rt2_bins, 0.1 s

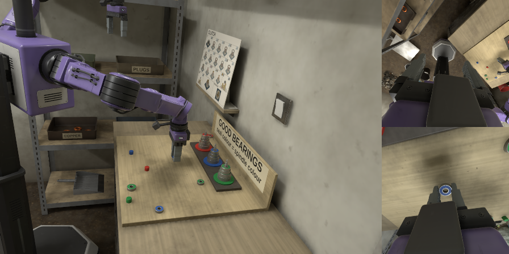R 360 -501 910, 0 0 -100, -58 -81 0, 30. L 492 50 1316, 0 0 -100, 0 -100 0, 94. Base. Camera -412 -1122 1481, 74 54 -40, 62 -78 11

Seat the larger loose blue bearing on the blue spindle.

0 137 118 140 128 128 128 200 128 128 128 128 128 128 0 128 128 128
